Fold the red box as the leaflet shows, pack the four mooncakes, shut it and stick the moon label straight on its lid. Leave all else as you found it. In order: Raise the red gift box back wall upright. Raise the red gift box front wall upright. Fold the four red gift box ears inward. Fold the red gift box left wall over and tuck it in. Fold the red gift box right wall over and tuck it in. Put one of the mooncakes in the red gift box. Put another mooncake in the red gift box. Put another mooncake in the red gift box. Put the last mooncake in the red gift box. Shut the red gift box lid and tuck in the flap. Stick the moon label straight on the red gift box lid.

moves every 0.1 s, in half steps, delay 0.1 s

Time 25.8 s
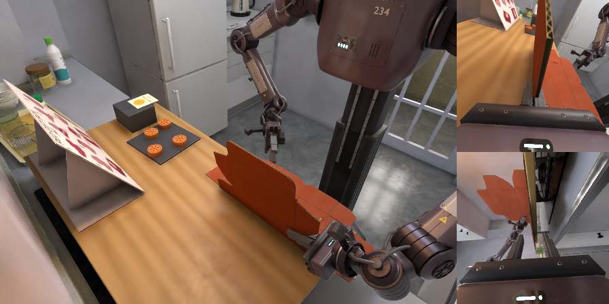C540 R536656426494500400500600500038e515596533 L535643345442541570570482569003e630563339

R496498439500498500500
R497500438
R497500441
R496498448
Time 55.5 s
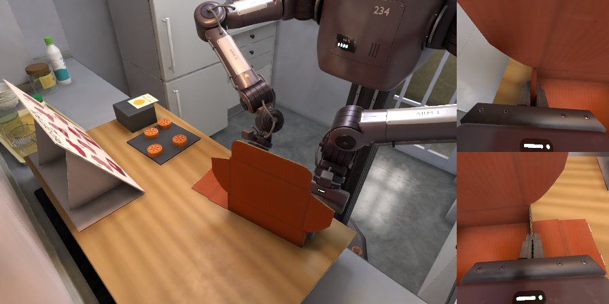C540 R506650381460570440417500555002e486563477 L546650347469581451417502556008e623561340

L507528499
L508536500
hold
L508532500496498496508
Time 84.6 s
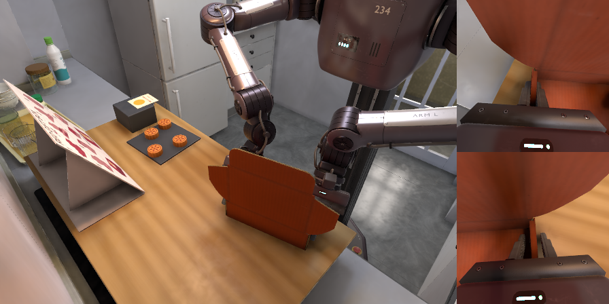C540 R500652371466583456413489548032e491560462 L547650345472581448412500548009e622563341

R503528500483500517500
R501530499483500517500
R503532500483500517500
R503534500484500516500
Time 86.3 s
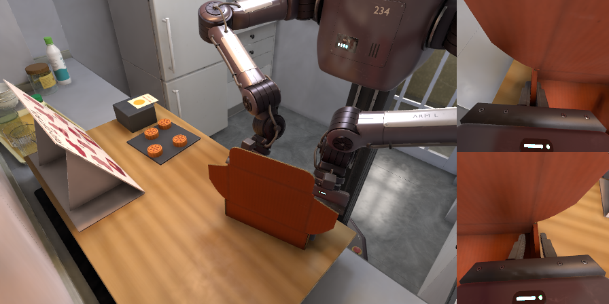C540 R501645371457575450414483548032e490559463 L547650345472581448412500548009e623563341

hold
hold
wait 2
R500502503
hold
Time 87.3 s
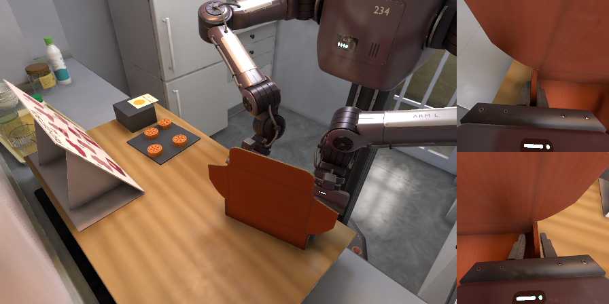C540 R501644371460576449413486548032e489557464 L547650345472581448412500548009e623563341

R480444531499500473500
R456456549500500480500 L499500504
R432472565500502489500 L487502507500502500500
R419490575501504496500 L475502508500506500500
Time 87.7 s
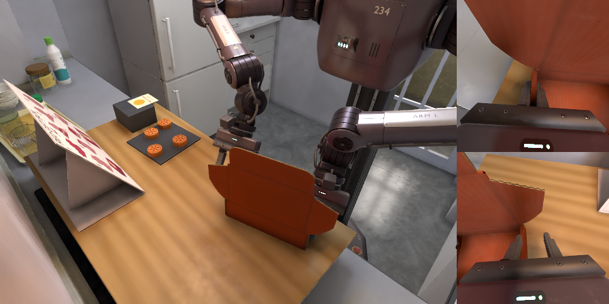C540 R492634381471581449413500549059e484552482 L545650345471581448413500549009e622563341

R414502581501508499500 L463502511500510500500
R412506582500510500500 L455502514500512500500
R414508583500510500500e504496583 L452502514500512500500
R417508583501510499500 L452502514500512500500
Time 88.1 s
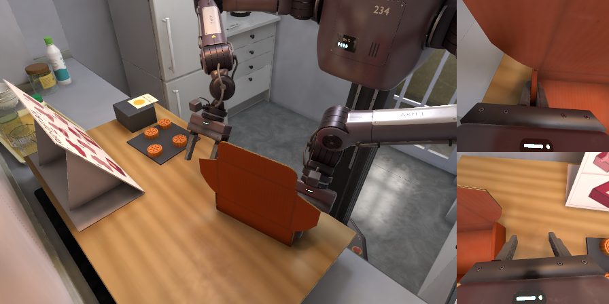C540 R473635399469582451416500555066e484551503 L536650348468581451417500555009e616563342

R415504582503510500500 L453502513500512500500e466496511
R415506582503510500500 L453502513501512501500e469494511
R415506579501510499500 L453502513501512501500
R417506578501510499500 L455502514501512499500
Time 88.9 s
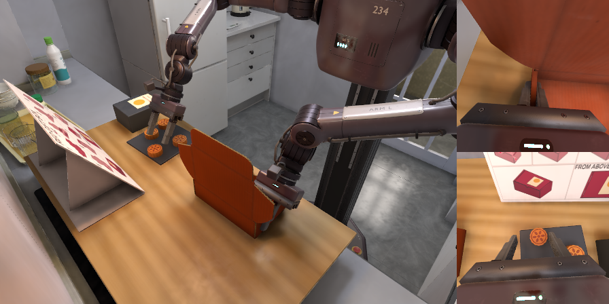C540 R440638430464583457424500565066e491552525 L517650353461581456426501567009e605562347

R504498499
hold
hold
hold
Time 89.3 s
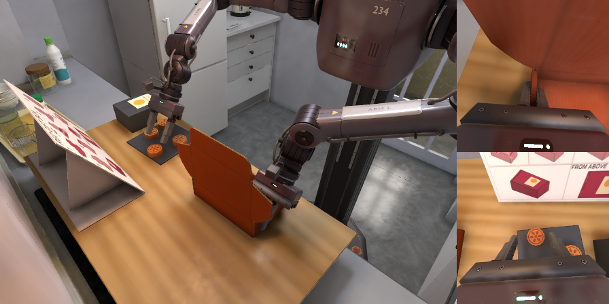C540 R440638430464583457424500565066e491552525 L517650353460581456426500567009e605562347

R503496500
R503496497
hold
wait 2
R497516497 L504502499501500499533
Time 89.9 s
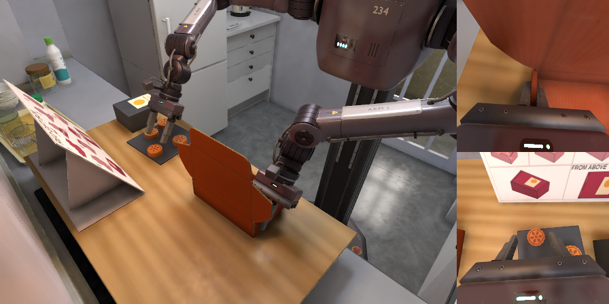C540 R440638429463583457424500565066e491552525 L517650353460581456426500567009e605562347

R490534496
R486544494
R489544494 L504502499500500500500
R494540497e489508469
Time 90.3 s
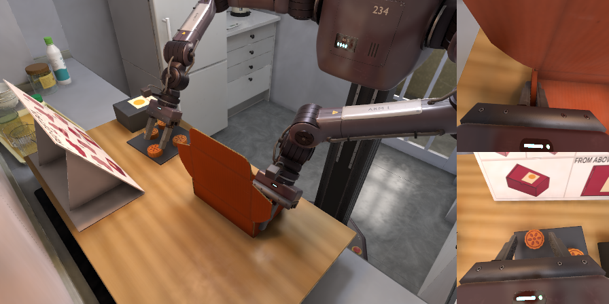C540 R437644428464583457424500565066e489553521 L517650353460581456426500567009e605562347

R501530499
R504514501
hold
hold
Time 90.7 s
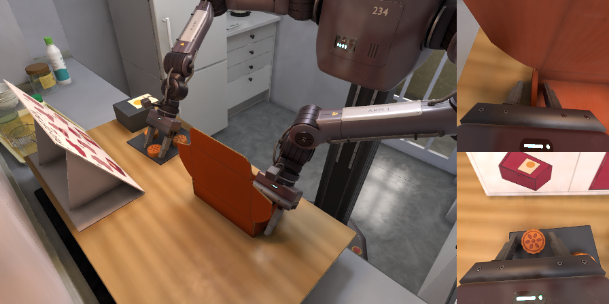C540 R437652428464583457424500565066e488555518 L518650353461581456426500567042e605562347

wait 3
L503498500
hold
L504496499
hold
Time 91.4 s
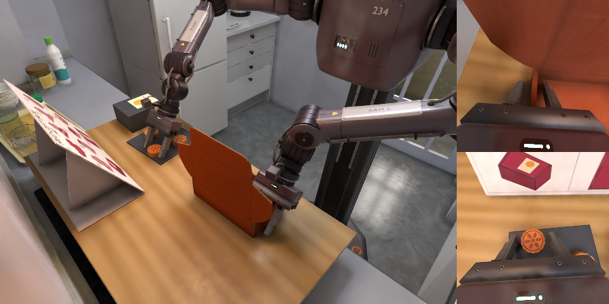C540 R437652428464583457424500565066e488555518 L518650353461581456426500567042e605562347

L503498500
hold
R503498500500500500497
R503498500500500500496
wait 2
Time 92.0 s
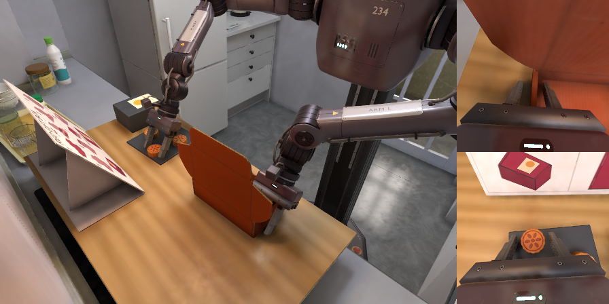C540 R436652428464583457424500565063e488555518 L518650352461581456426500567042e605562347

hold
R503498500500500500497
hold
R503498500500500500497
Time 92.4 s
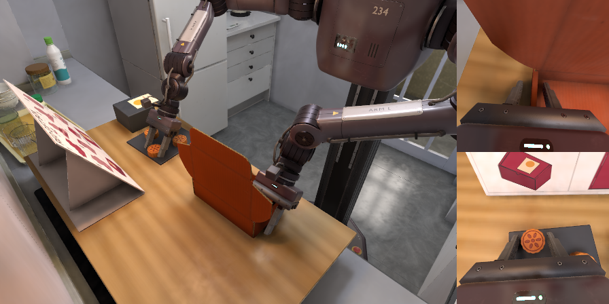C540 R436652428464583457424500565059e488555518 L518650352461581456426500567042e605562347

hold
R504496501500500500497
hold
R503498500500500500497
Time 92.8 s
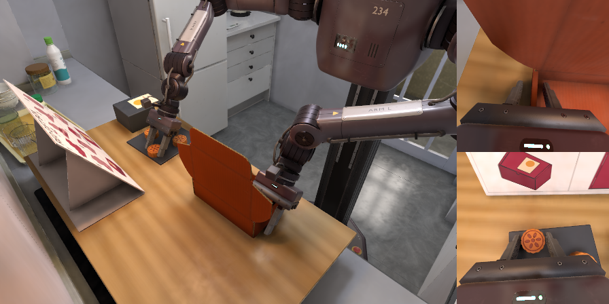C540 R437652428464583457424500565053e488555518 L518650352461581456426500567042e605562347

hold
R503498500500500500497
hold
hold
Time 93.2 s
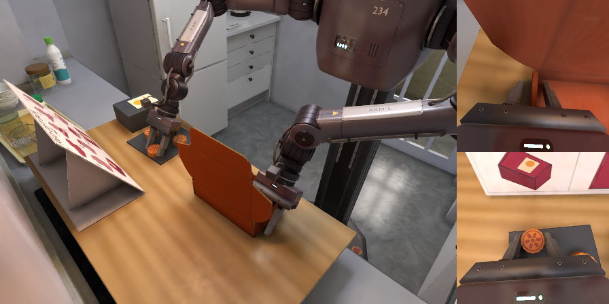C540 R437652428464583457424500565047e488555518 L518650352461581456426500567042e605562347

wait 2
R503464500 L506470503
R507432496 L510440504
R528420480 L516422504
R555428462 L527422496
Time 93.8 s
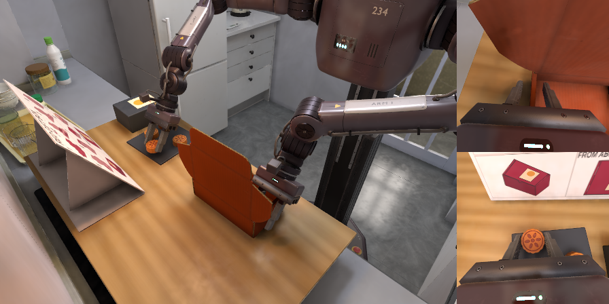C540 R437643427464583457424500565047e489552521 L518642353460581456426500567042e607558345

R582450438500502500500 L549438467e549464476
R598478422 L571460438503498500500e582468472
R605492415501502501500 L572476434517490500500
R606492417 L558482445533482501500
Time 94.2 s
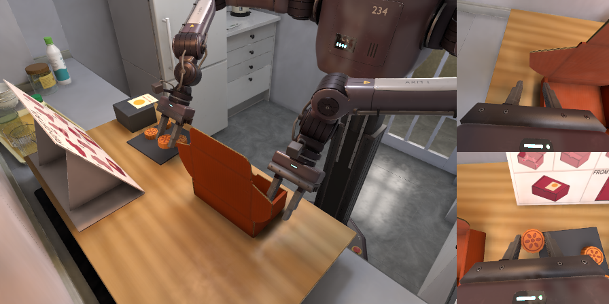C540 R452634416464583457424501566047e487550516 L528630347461581457426500567042e618552341

R603494419e483496404 L534490466544474501500
R599492421e490494394 L513494484551468503500
R596492418500502500500e496498380 L501494496554466503500
R593492412e507504374 L499492499555466501500
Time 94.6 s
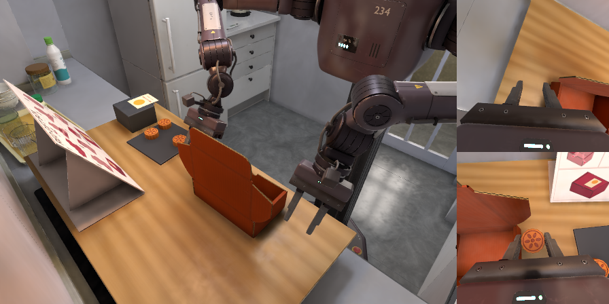C540 R475633397463583458425500566047e484550495 L536628338465591477415480548042e631552338

R596492409e520506373 L499494499555466501500
R595494411e531506376 L496494499555466501500
R593498412500502500500 L494492500557466503500
R585508421 L493490501555466504500
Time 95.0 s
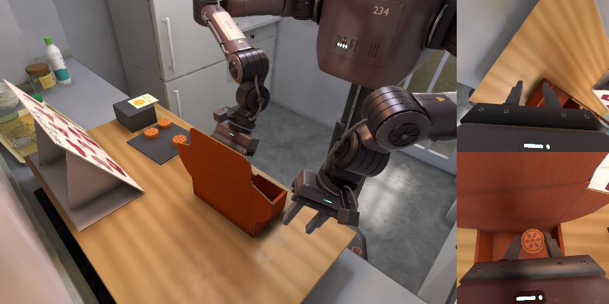C540 R498632374462583459426500567047e490551462 L535627337466593512407465507042e632556338

R554538449 L492490503554468503500
R521568482 L489488503555468501500
R499578499 L486488506555466501500
R493570501 L484488504554466503500
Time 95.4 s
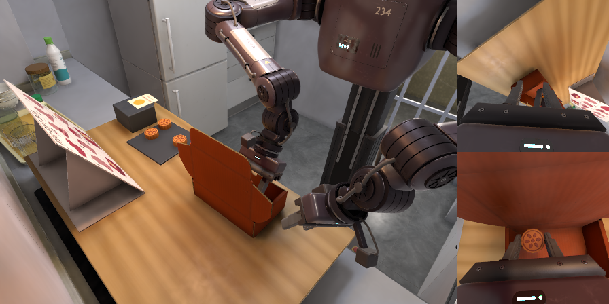C540 R508642364462583460426499568047e496558452 L533625336457581540411468468042e631561339

R494550500 L487486501555466504500
R496530499 L490486499557466503500
R500514500 L490486496555466501500
L489486497551470503500
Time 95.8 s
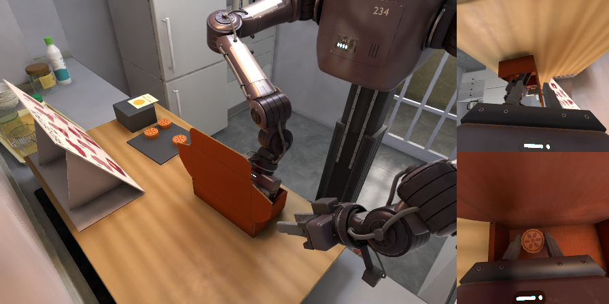C540 R507653363462583459426500568047e497562451 L530622335443559557424488436042e631568340

L493490501531482503500
hold
hold
hold
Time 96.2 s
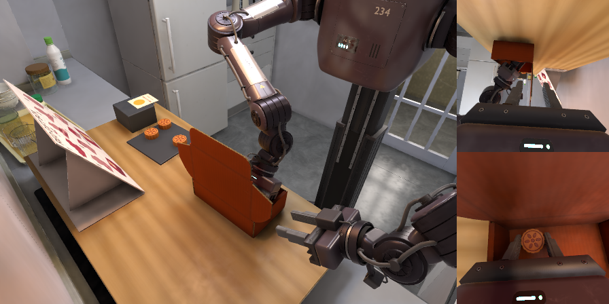C540 R507653363462583459426500567047e497562451 L528621335435547560432500427042e632572341

hold
hold
L500498506
R499498504 L500498508500498500500
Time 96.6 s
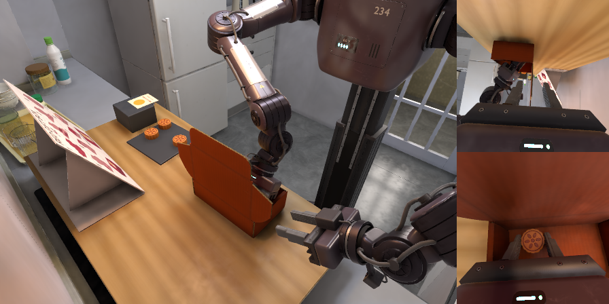C540 R507653363462583459426500567047e497562451 L528621334435547560432500427042e632572341

L499496510
L501496507500500500500
hold
hold
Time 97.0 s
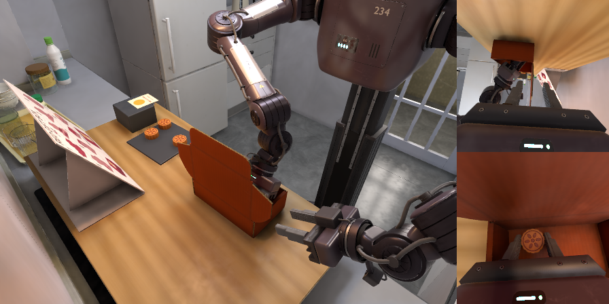C540 R507653363462583459426500567047e497562451 L528621335435547560432500426042e632572341

R500498503500500500519 L500500506
hold
hold
hold
hold
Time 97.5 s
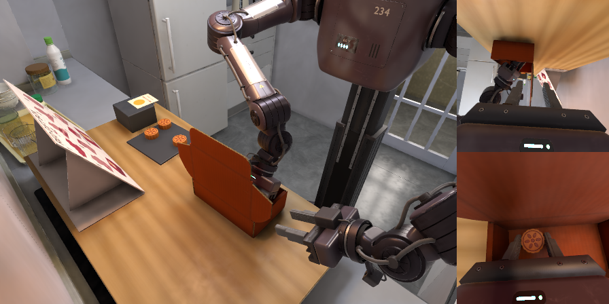C540 R507653363462583459426500567047e497562451 L528621335435547560432500426042e632572341

hold
R501488504
R503460506e494476500
R503432508
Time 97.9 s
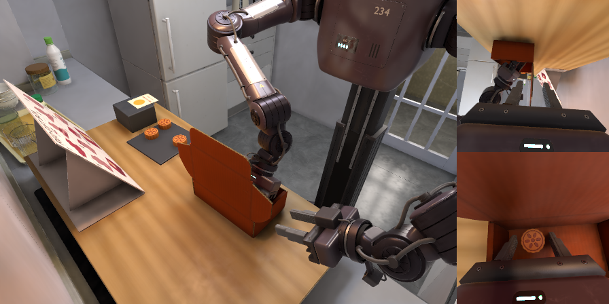C540 R507652363462583459426500567066e497562451 L528621335435547560432500426042e632572341

R503412514
R492414528
R459444558
R428476583
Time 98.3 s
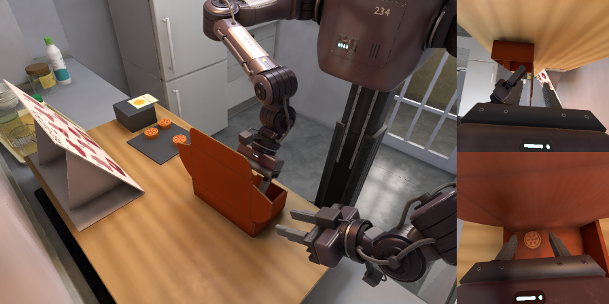C540 R506633368462583459426500567066e491552459 L528621335435547560432500426042e632572341

R415496596
R414502598499498499500e467488620
R415502596
R419500595
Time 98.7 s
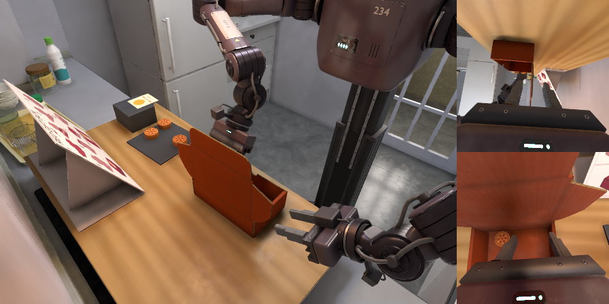C540 R486632388463583458426500567066e484549486 L528621335435547560432500426042e632572341

R419500595
R417500595
R415502596500498500500
R417502595
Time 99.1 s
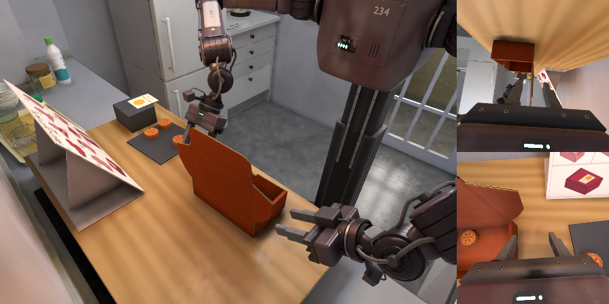C540 R468633409463583458425500566066e486550513 L528621335435547560432500426042e632572341

R417502595
R417502595
R417500595
R418500593501498501500
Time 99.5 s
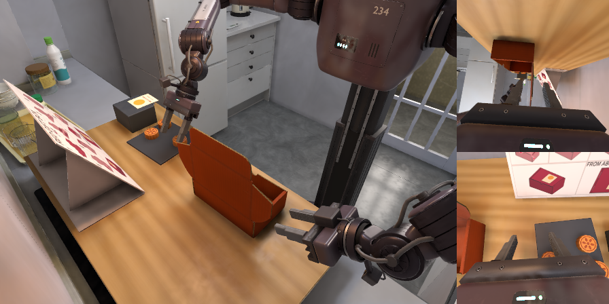C540 R451633427464583458425500566066e492551527 L528621336435547560432500426042e632572341

R418502593
R425506586
R446518562500500500500
R467522538
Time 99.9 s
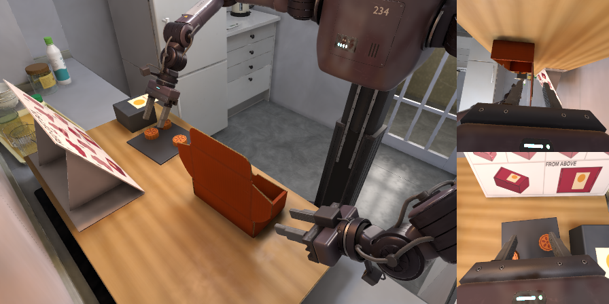C540 R431635449464583458424500565066e498552537 L528621336435547560432500426042e632572341

R489514517
R500502503
hold
hold
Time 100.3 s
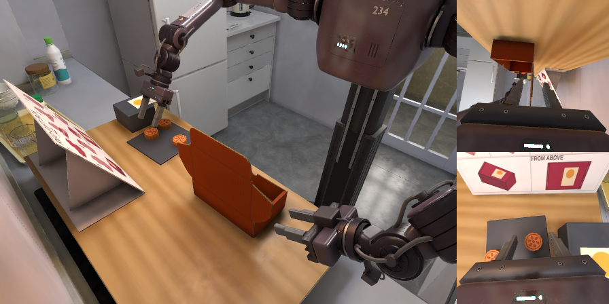C540 R428638452464583458424500565066e498552537 L528621335435547560432500426042e632572341

hold
hold
hold
R504498499
hold
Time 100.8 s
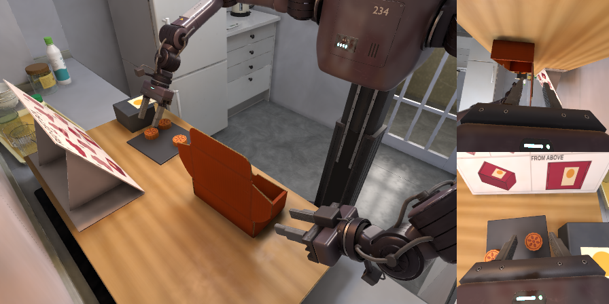C540 R428638452464583458424500565066e498552537 L528621336435547560432500426042e632572341

hold
hold
R503528503
R504558504e483504477
R504562504e480502475
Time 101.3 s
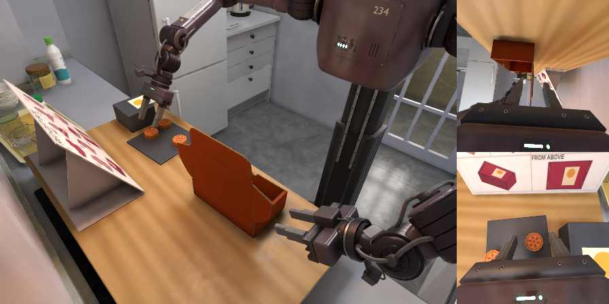C540 R429643453464583458424500565066e497553535 L528621336435547560432500426042e632572341

R501548501
R503526500
R504506501 L504496501
hold
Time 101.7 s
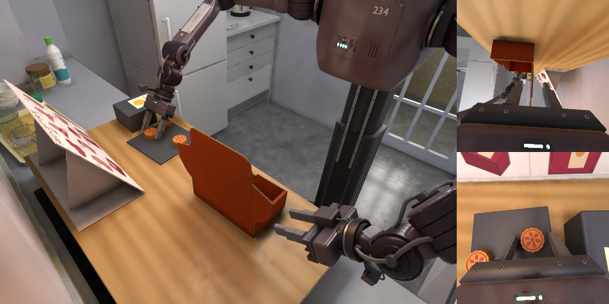C540 R429652453464583458424500565066e495554533 L528621335435547560432500426042e632572341

hold
R503498500500500500497
R503498500500500500496
hold
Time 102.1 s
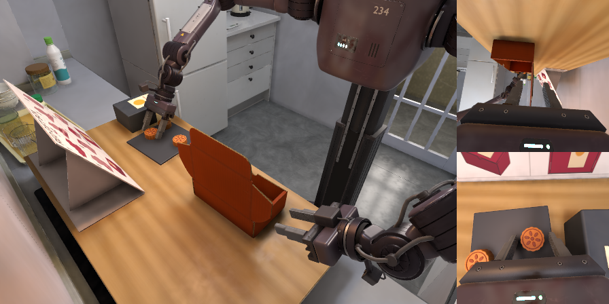C540 R429652453464583458424500565066e495554533 L528621336435547560432500426042e632572341

hold
R503496500500500500497
hold
R503498500500500500497
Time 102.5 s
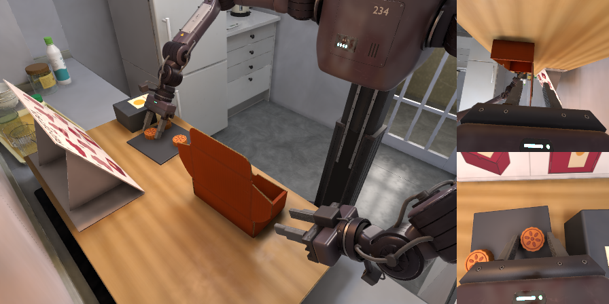C540 R429652453464583458424500565059e495554533 L528621336435547560432500426042e632572341

hold
R503498500499500501497
hold
R501498501500500500497
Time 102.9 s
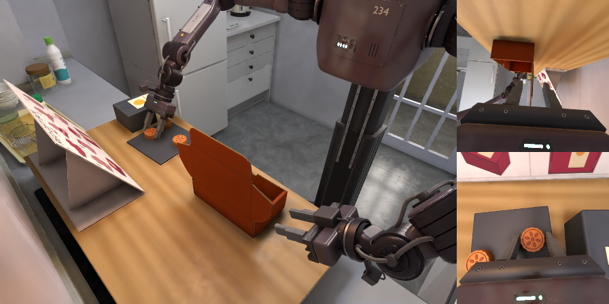C540 R429652453463583457424500565053e495554533 L528621335435547560432500426042e632572341

hold
R503496500500500500497
hold
hold
